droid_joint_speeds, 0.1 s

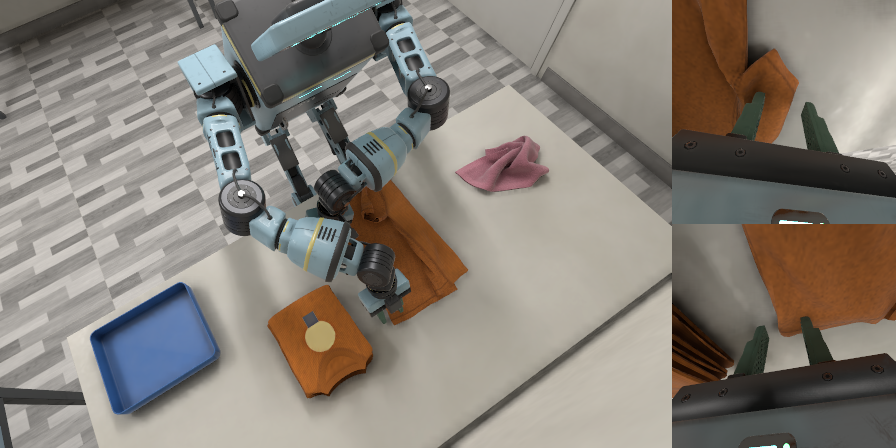R joints 126 20 -103 61 -95 66 -136, 721 -158 25, 32 2 -95, 0 100 2, 40. L joints 126 -11 -97 73 96 -72 74, 460 -188 36, 0 -21 -98, -18 -96 21, 45. Torso joints 306. Base. Camera 867 -329 999, -40 17 -90, 52 85 -7

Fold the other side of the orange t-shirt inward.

[-0.09, -0.03, -0.01, -0.10, -0.03, -0.08, -0.05, 0.64, -0.11, -0.03, -0.06, -0.05, -0.08, 0.07, -0.01, 0.59, 0.000, 0.000, 0.000, 0.00]
